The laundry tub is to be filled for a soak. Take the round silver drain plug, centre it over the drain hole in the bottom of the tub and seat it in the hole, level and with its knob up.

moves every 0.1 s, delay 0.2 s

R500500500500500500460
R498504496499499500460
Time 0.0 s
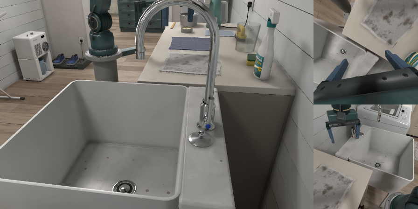C530 R521548489500600500580500560110

R496509489498498499460
R492518478497496497500
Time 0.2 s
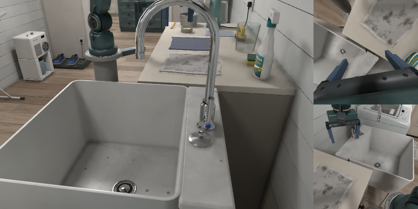C530 R521548489500600500580500560110

R489527467495494495500
R486534459493492494460
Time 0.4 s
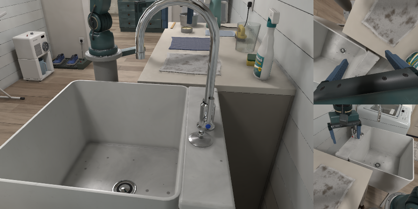C530 R520552485502600498578500562089

R484538456491490493472
R484539455491489492500
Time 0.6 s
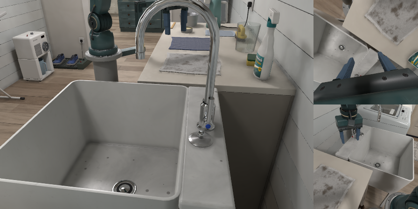C530 R517558477506600494575499566050

R485539455490488491500
R485539455490488489500
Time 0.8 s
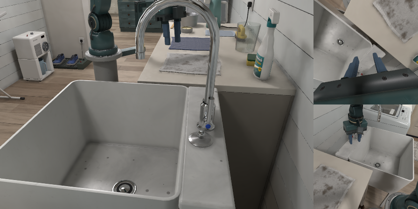C530 R514566468512599489570500572042

R485539456490487488500
R486538456491487488500
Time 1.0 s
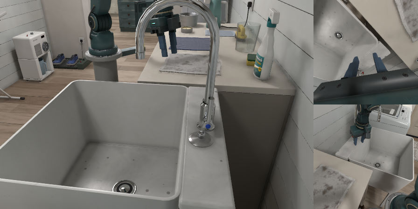C530 R512572461518597485565500576042

R486538456491486488500
R486536454492486487500
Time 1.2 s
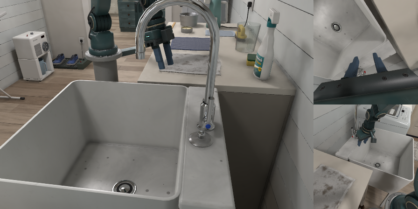C530 R508582450530593480556500583042

R486532452493486486500
R487527449493487486500
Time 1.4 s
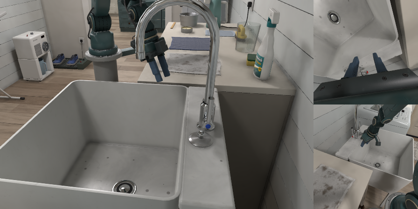C530 R506588444537590479550500587042

R487524447494487486500
R491518445494487487500
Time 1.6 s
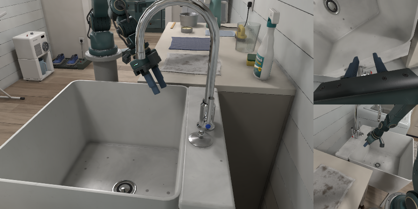C530 R503594434548585479541499591042

R495512443495488487500
R502505446496489488500
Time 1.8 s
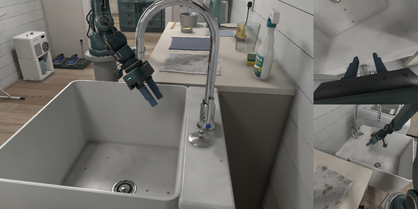C530 R501599420560578481531500595042

R509499451498490489500
R517494455498491491500
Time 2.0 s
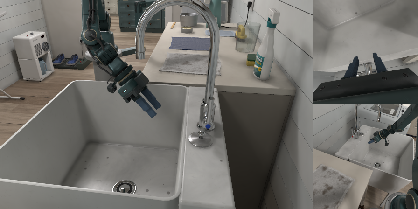C530 R500601409567572484523500597042

R524490462498493492500
R531486466498494492500
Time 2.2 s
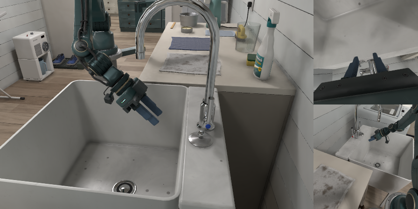C530 R503600402572568487518499598042

R536485472499496494500
R538487476
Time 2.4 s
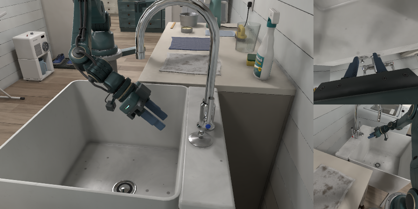C530 R508598395576565490513500599042

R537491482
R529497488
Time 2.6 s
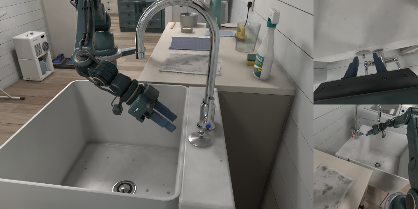C530 R517595389578562492510500599042

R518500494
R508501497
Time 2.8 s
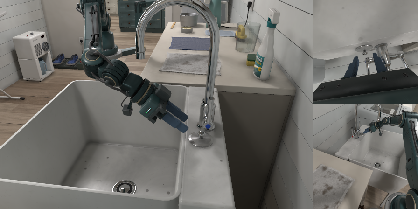C530 R523594386578562492510500599042

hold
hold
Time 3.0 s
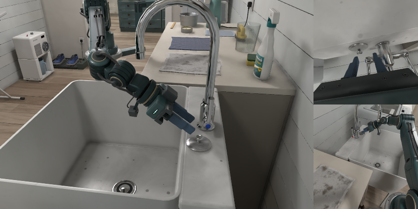C530 R525594385578562492511500599042

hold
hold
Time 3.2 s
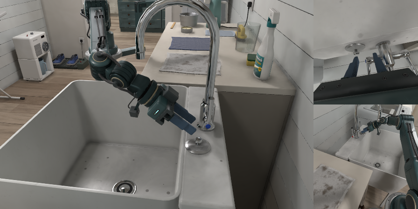C530 R525594385578562492511500599042

R499501494500502500500
R499503488500504501500
R501507483500507502500
R504509483501508502500
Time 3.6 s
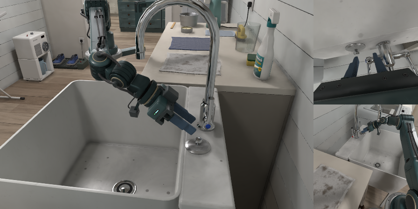C530 R525594385578562491511500599042

R507510486501507502500
R509510491500505501500
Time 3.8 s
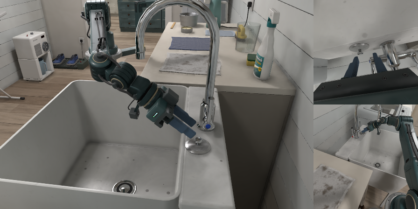C530 R525595381577563488516500599042

R509508496
R507506498
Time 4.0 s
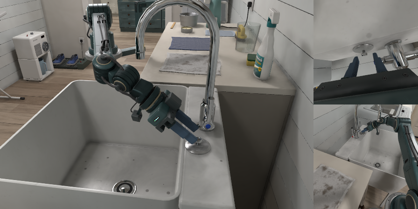C530 R527598378575564484521500598042

R504503499
hold
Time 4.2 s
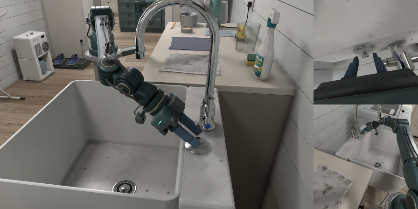C530 R528599377575564483523500597042

hold
hold
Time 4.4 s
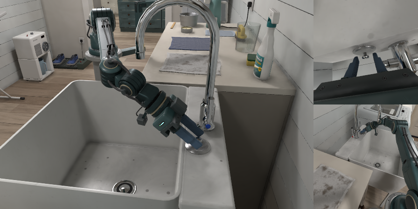C530 R529600377575564483523500597042

R500500500500500501460
R500500500500500501460
R500500500500500500460
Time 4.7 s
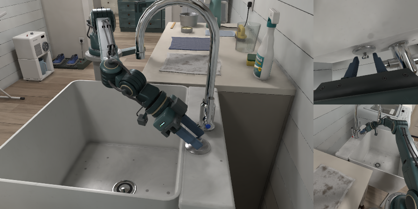C530 R529600377575564483523500597042

R500500500500500500468
hold
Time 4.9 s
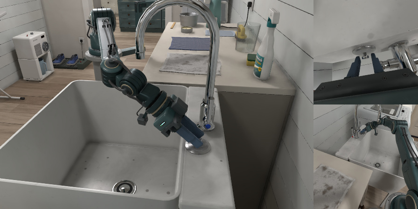C530 R529600377574564483523500597020

hold
R497498500
R491495501
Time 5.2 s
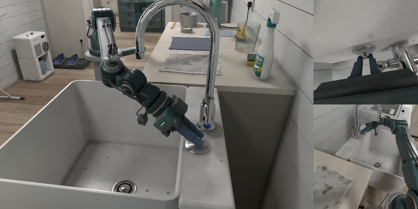C530 R529600377574564483523500597019

R486491501
R483489501
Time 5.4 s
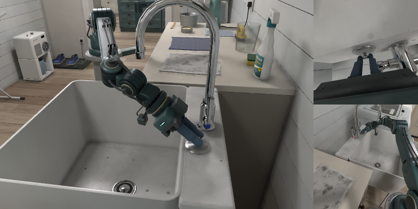C530 R529600377574565483523500597019

R479488502500501500500
R472487505
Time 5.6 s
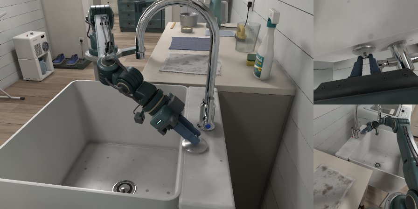C530 R525598377574564482523500597019

R463490508500502500500
R457497513500504500500
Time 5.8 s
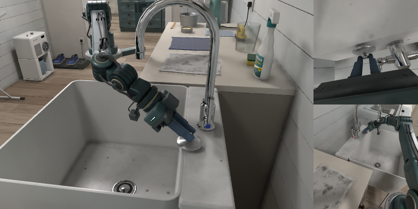C530 R521595378574564482523500597019

R455509518500506500500
R458523521500507500500
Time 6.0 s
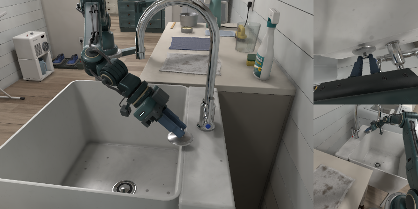C530 R513593380574564481525500597019

R465536522501507500500
R470544521501508500500
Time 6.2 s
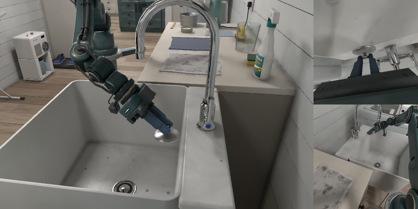C530 R504596383573564477529500596019

R475548520500508500500
R477550519500509501500
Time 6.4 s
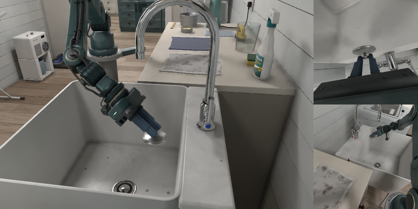C530 R499601387573564475533500594019

R478550518500509501500
R478550518500509500500
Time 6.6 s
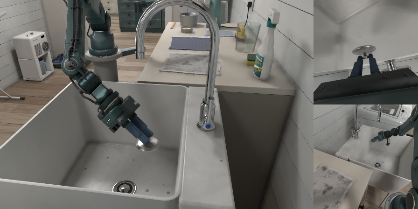C530 R493613392571564469540500592019

R478550519500509500500
R477550518500509500500
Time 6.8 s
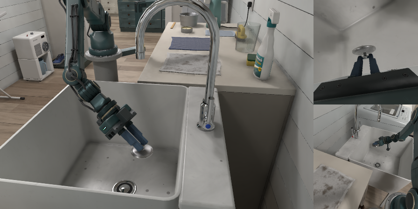C530 R489623395568564465545500589019

R479551518500508500500
R479551517500508500500
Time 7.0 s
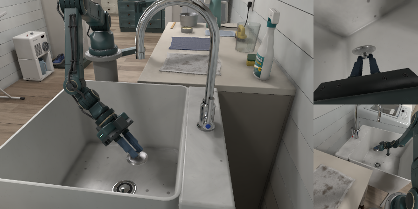C530 R485630398567564462550500587019

R480552516501508500500
R481553515501507500500
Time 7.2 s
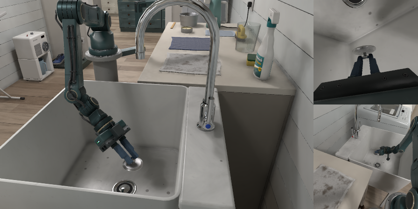C530 R480643402564564457556500583019

R484551513500505500500
R488546511
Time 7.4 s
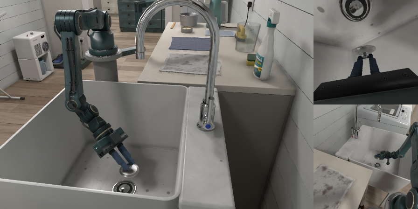C530 R476653405562564454560500580019

R492537508
R496527504
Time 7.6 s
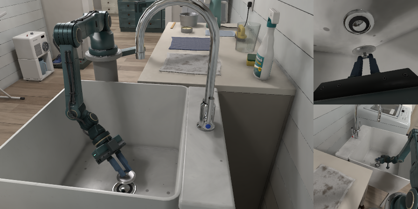C530 R474661407560564453562500578019

R498516501
R499508500
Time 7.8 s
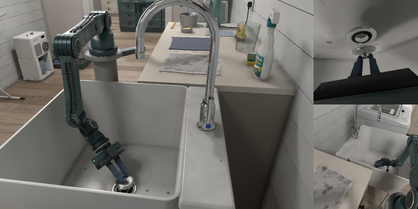C530 R472669409560564452562500578019

hold
hold
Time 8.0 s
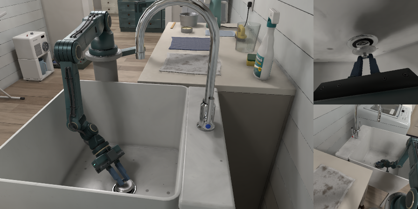C530 R471673410560564452562500578019

hold
R500502501
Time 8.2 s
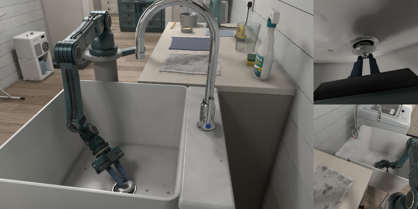C530 R471674409560564452562500578019

R500505501
R499507501
R499508501
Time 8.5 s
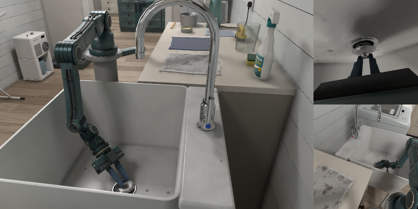C530 R471674410560564452562500578019

R499507501
R500506500
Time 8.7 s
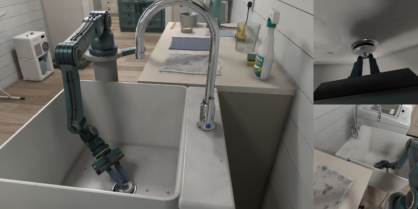C530 R471676410560564452562500578019

R500505500
R500505500
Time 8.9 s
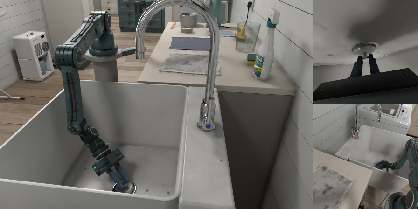C530 R471677410560564452562500578019

hold
R500505501
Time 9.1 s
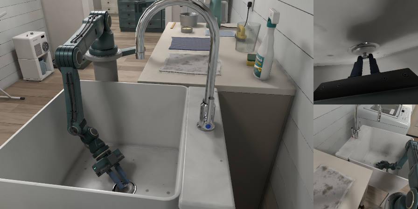C530 R471677410560563452563500578019

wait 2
R500504501501500501540
R500503501501500501540
R500503501501500501540
R500502501500500501540
R500502501500499501540
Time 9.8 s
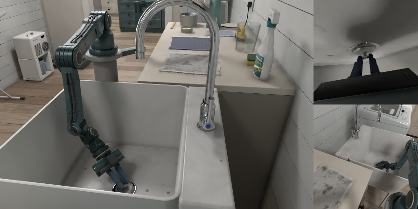C530 R471677410560564452563500578019

R500498500500499501540
R500491500500500500540
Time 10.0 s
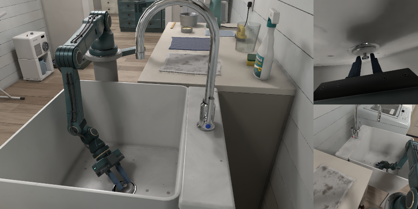C530 R471678410560564452563500578049

R500482500500500500540
R500468500500500500540
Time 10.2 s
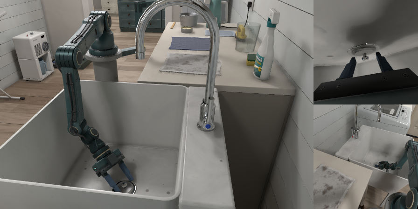C530 R471678410560564452562500578059

R500456499500500500530
R500448499
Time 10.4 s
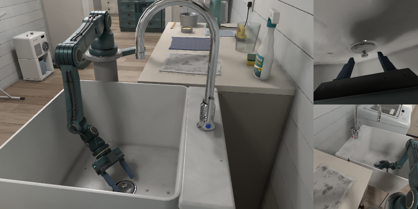C530 R471673410560564452562500578091

R500446500
R500449500
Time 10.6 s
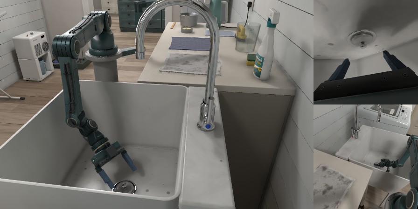C530 R471664410560564452563500578099

R500456500
R501467500
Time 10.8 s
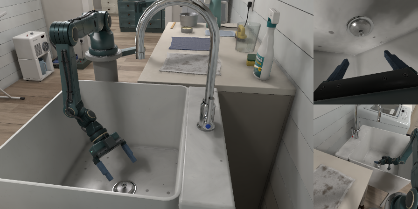C530 R471655410560564452563500578110

R501478500
R500489500
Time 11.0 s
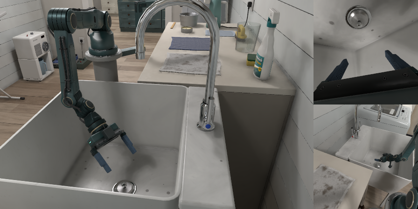C530 R471646410560564452562500578110

hold
R500499500
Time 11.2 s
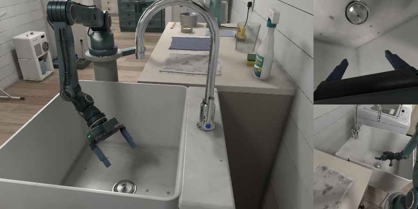C530 R471641410560564452562500578110

hold
hold
